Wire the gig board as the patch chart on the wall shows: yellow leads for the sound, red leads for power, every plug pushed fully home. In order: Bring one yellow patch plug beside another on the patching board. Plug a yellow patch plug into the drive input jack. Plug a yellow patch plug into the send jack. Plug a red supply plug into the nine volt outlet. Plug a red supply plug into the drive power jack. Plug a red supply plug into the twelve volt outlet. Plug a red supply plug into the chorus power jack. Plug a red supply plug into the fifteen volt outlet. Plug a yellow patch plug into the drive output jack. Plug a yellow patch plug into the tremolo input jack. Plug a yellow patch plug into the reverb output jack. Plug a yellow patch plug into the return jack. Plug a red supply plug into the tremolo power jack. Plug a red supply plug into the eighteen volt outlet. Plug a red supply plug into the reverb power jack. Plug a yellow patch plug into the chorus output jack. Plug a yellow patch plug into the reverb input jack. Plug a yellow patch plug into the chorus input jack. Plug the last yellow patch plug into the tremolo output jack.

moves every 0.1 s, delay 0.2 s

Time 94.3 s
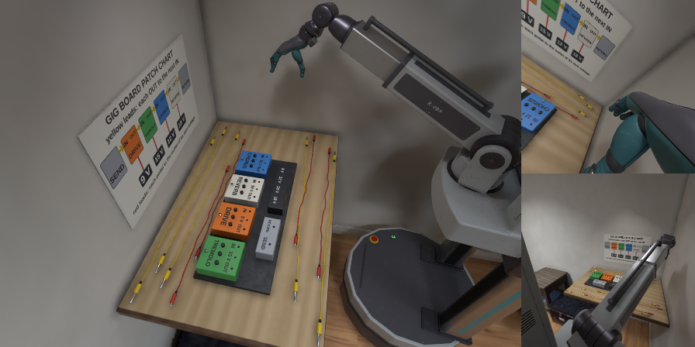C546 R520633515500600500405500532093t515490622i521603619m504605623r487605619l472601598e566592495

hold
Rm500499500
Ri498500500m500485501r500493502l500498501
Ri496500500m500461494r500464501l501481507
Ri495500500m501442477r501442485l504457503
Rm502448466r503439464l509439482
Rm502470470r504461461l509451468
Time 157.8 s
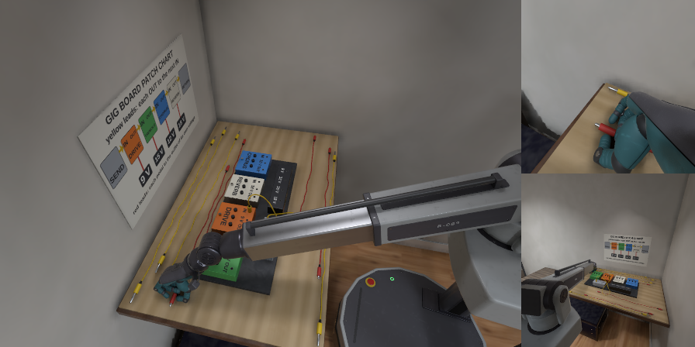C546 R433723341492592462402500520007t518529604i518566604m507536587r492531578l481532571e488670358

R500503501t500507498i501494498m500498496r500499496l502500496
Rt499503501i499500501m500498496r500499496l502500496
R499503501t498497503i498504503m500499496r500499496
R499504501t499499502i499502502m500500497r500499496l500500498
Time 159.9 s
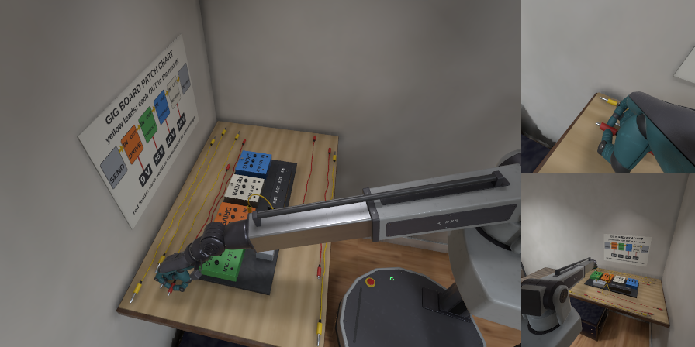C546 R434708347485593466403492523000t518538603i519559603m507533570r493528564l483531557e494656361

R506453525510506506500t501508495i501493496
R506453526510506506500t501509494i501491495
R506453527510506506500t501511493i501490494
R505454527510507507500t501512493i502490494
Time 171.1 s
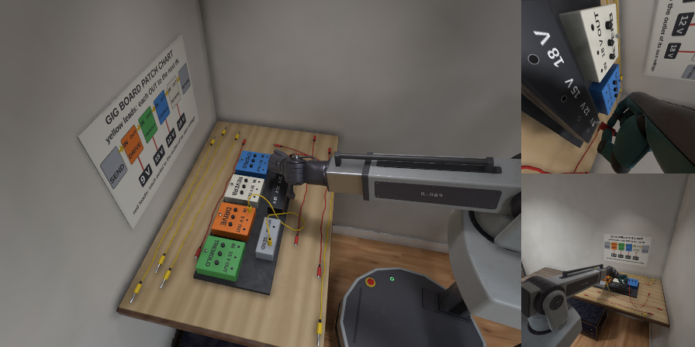C546 R519698456541568561412513545000t519538604i520558604m507533570r493528564l483531557e546650407

R499500502481502507500t502514490
R499501502481502507500
R500502501481501508500
R500502501481500508500
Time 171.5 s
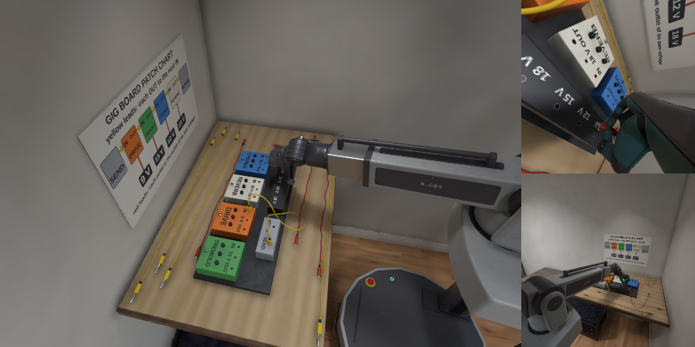C546 R519698455536585538412518544000t518539603i519558604m507533570r493528564l483531557e548643417

R500501502482501509500
R500502502482501510500
R501503502483500511500
R501503502483500512500
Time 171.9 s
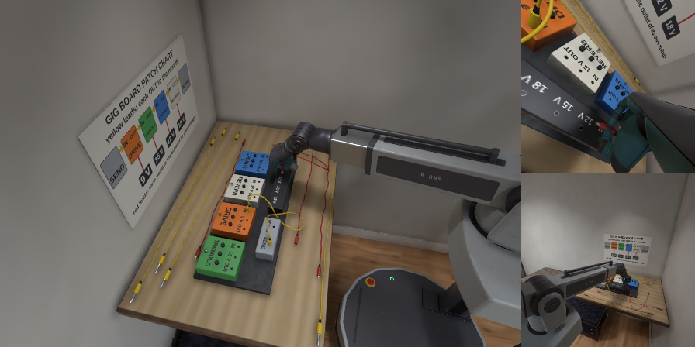C546 R518699455525596513410518540000t518539603i519558604m507533570r493528564l483531557e553641428

R501503501483500513500
R501503501484501513500
R501504501485501513500
R501504501485501514500
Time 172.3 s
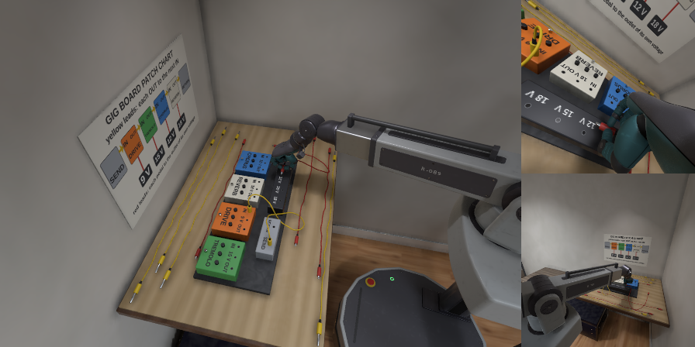C546 R518701454508599489408512536000t518539603i519558604m507533570r493528564l483531557e560643438

R501505501486501514500
R500506501487502513500
R499510499491501507500
R498512498t502512491i502490494
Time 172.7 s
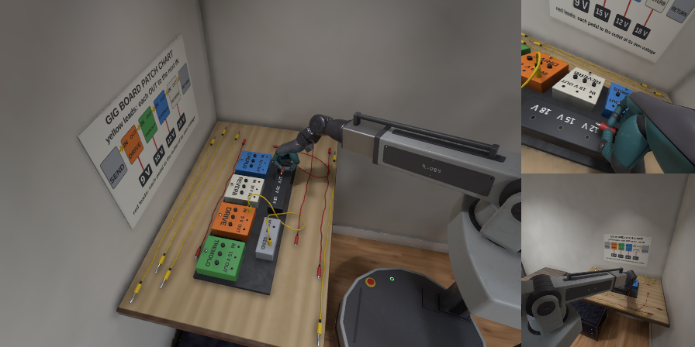C546 R518702454489595469407501537000t518539603i519558604m507533570r493528564l483531557e568650446

R498509497t501509494i501494497
R499504499499500500500t501506496i500496498
hold
hold
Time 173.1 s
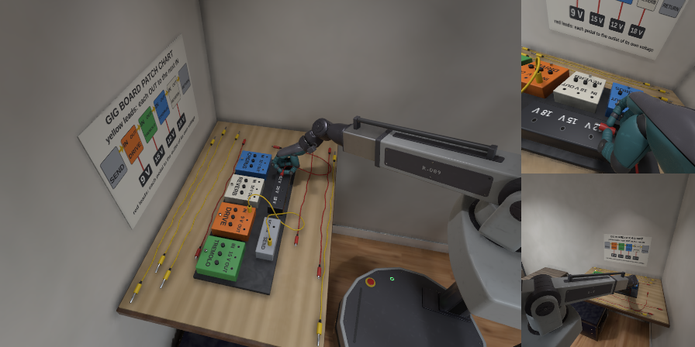C546 R517706453485592464407500537000t518539603i520558604m507533570r493528564l483531557e568654446

R499500500
hold
hold
R499501499
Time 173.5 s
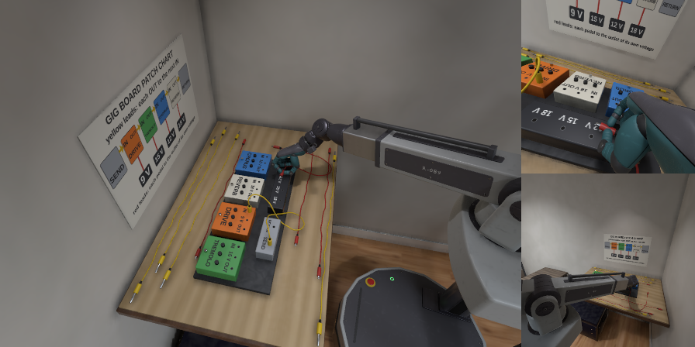C546 R517706453485592463407500537000t518539603i519559604m507533570r493528564l483531557e568654447

hold
hold
hold
hold
R499502500
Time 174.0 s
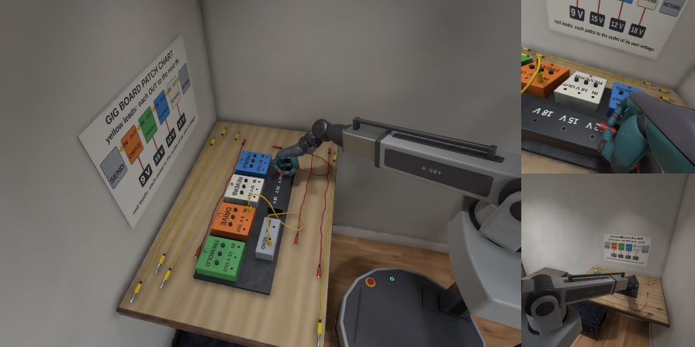C546 R517706452485592463407500537000t518539603i519559604m507533570r493528564l483531557e568654446

R499504500
R499505501
R500505501
R499500500t501507495i501495497
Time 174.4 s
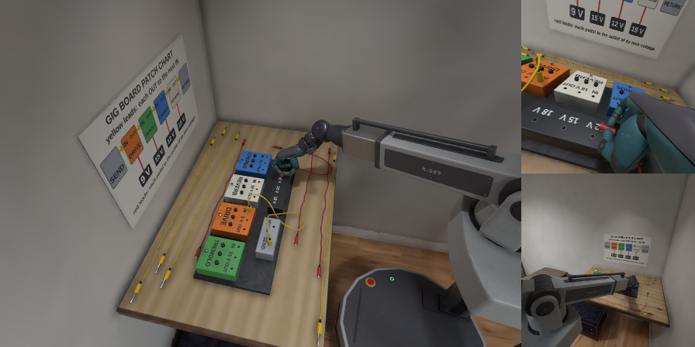C546 R517707452485592463407500537000t519539603i519559604m507533570r493528564l483531557e568655446

Rt500508495i501494497
hold
hold
hold
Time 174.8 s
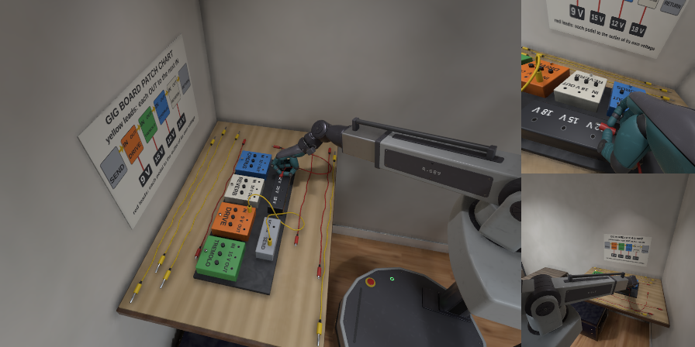C546 R517707452485592463407500537000t518539603i519559604m507533570r493528564l483531557e567655446

hold
Rt501506496i501495497
Rt501504497i501496498r499500499
R500500500501499499500t500501499i500499499r500500499l501500500
Rt500499500i500501500r501500500l501500500
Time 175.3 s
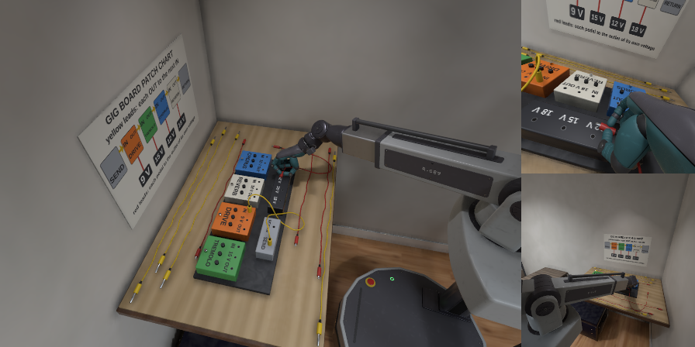C546 R517707452485592463407500537000t519539603i519559604m507533570r492528564l483531557e567655446

Rr501500500l500500501
Rt500499500i500501500r499500500l500500501
Rt500498501i500502501r499500500
Rt500496501i499504501
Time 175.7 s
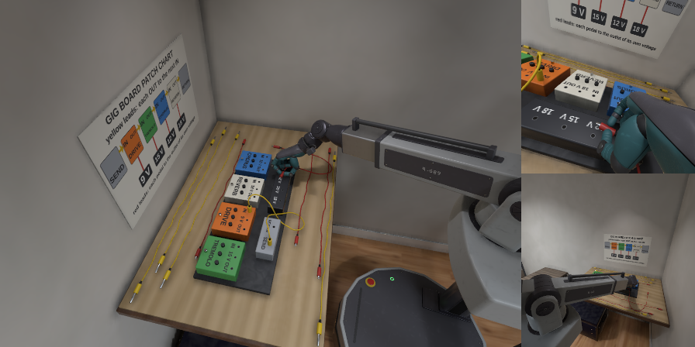C546 R517707452486592464407500536000t519537603i519560604m507533570r493528564l483531557e567655446

Rt500496500i499504501
Rt499502500i500497499m499504517r499503513l499502514
R499501501t499505500
Ri501495499
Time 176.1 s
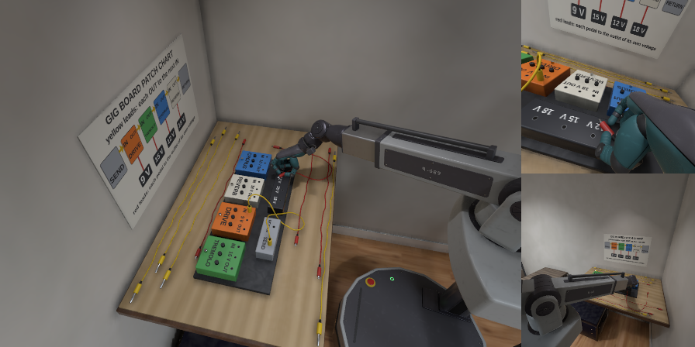C546 R517707452486592464407500536000t518534604i518563605m507533573r492529567l483531560e567655446

Rt500500499i500499500
R500501500t500504496i501495497m500500499r500500498l501500499
R500503500t501509494i502491494m500498496r500499496l501499496
R500504500t501512493i502489493l502499496
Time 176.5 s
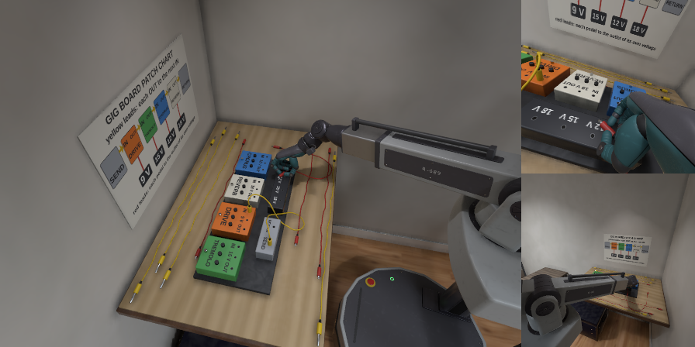C546 R517707452486592464407500536000t518536604i519560604m506536586r492531578l482532570e567655446

Rm500498496r500499496l502499496
R499503500t502513493i502490495m500498496r500499496l502500496
R499504501i502491496m500499496r500499496l501499496
Rm501499496r500499496l501499496
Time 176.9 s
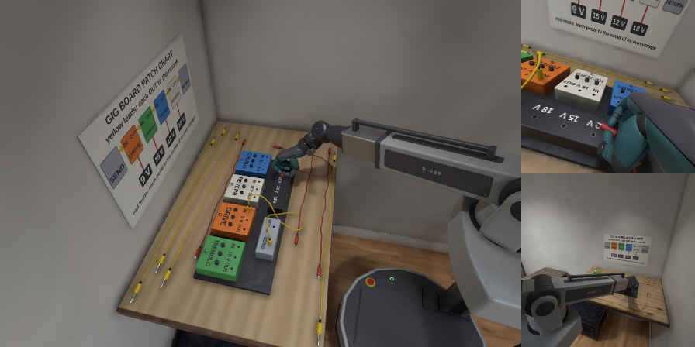C546 R517708452486592464407500536000t518538603i519557602m506534581r492530573l483531564e567655446

Rm501499496r500499496l500499496
Rm500499496r500499496
Rt501512492i500490495m500499496r500499496l500500498
Rm500499496r500500496l500501498
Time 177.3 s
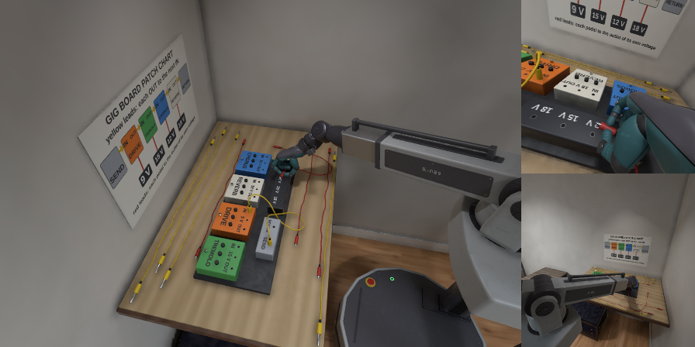C546 R517708453486592464407500537000t519538604i521558603m507532576r492529569l483530559e567656446

hold
Rm500500497r500500497
hold
R501502499m500501498r500500497
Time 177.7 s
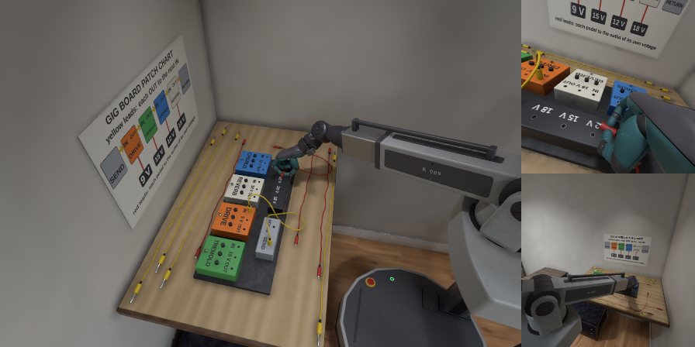C546 R517708452486592464407500536000t518538603i519557602m507532572r492529566l483531557e567655446

R505499498500501500500
R510496496501501499500
R516494493502501498500
R516495493504500496500
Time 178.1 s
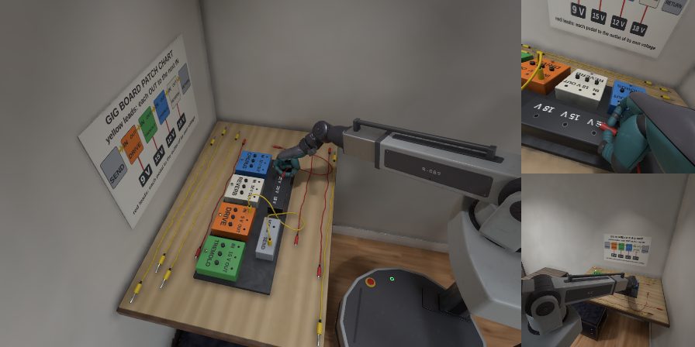C546 R519707452486593465407500537000t518538604i519557603m507533570r492529564l483531557e569654445

R510497495505500493500t502513491i501491496l501500500
R504498497506499492500
R502498498507499492500
R502499498508499492500
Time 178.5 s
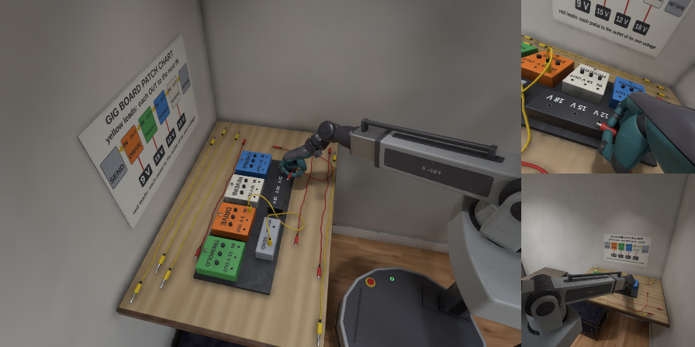C546 R525705449493596471407505537000t517538604i519557603m507533570r492529564l483531556e571650440

R502499498508499492500
R503498498507499492500
R503498498507499493500
R502499498508499493500
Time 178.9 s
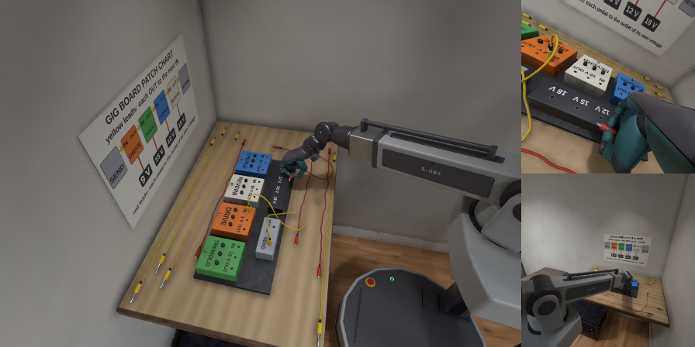C546 R526705449505598482408511537000t517538604i519557604m507533570r492529564l483531556e568647435

R502499498508499493500
R502498498508500493500
R503498498509500493500
R502498498509499494500t503513490i502492495
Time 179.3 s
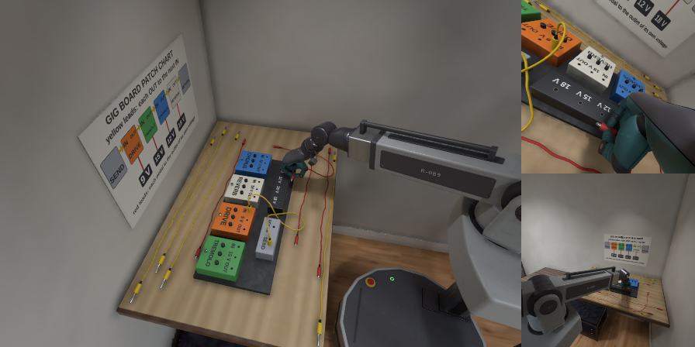C546 R528704448514599494409516538000t517538604i519557604m507533570r492529564l483531556e566644429

R502498499509499494500
R502498499509499494500
R502497499509500494500
R502497499509500495500
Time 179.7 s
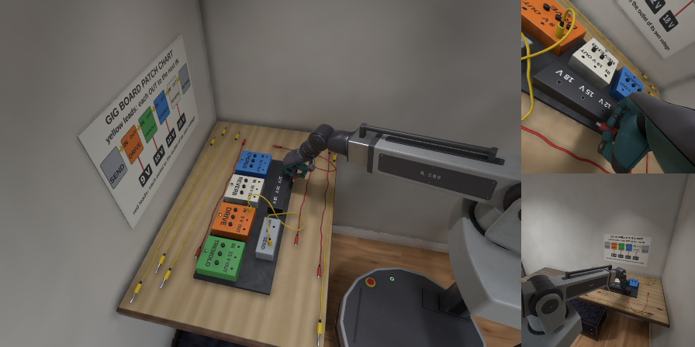C546 R529703448523597507410519539000t518538604i520557603m507533570r492529564l483531556e564643423

R501497500509499495500
R501497500510499495500
R501497500510499496500
R501497500510499496500
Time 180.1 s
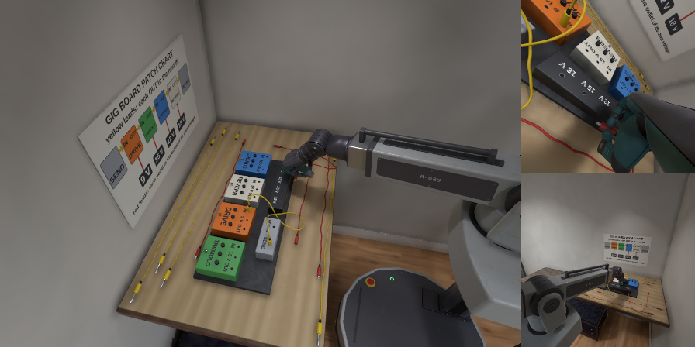C546 R531702448530593520411520541000t518538604i520557603m507533570r492529564l483531556e562643417

R500497501510499496500
R499497502510499496500
R499497502510499496500
R499498502510499496500
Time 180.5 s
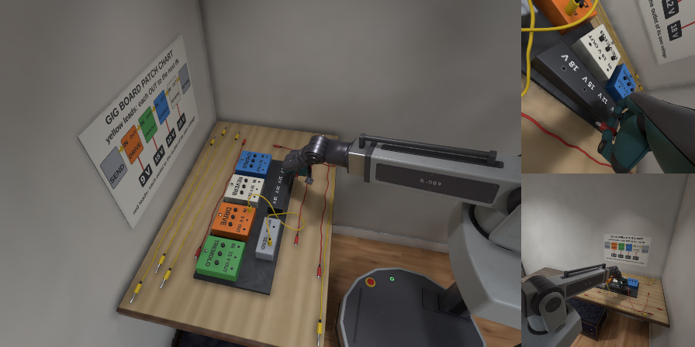C546 R531700449534588534411518542000t518538604i520557603m507533570r492529564l483531556e561644411

R498498501510499497500
R498498502510499497500
R498498502510499497500
R498499503510498497500
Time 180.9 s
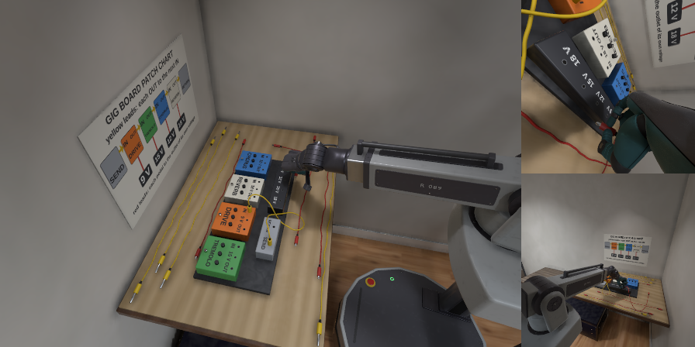C546 R531699450537580547411516544000t518538603i520557603m507533570r492529564l483531556e559646407

R498499503510498497500
R497499503510498497500
R497499503510498497500t503513490i500492496
R497500503510498498500
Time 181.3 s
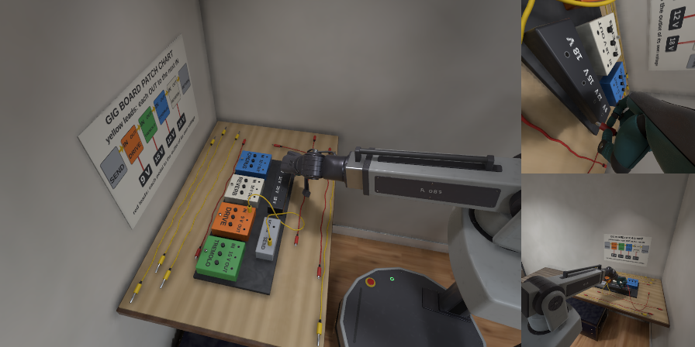C546 R530698451539571559411513543000t518538603i520557603m507533570r492529564l483531556e558649403

R497500503510498498500
R497500503510497498500
R497500503510497498500
R497501503510497498500
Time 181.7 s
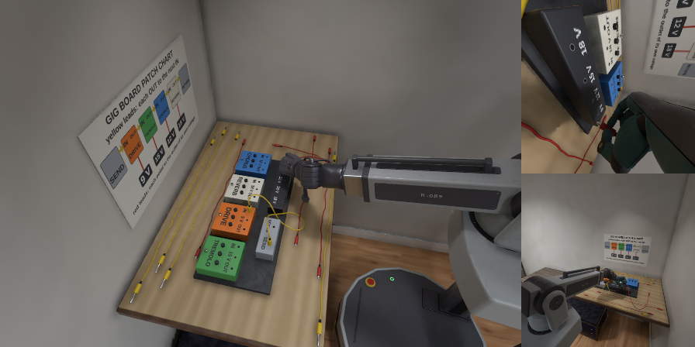C546 R529697453539560570410510542000t519538604i519558604m507533570r492529564l483531556e557653400

R497501503510497498500
R496500503510496498500
R497501504510496498500
R495501507510497499500
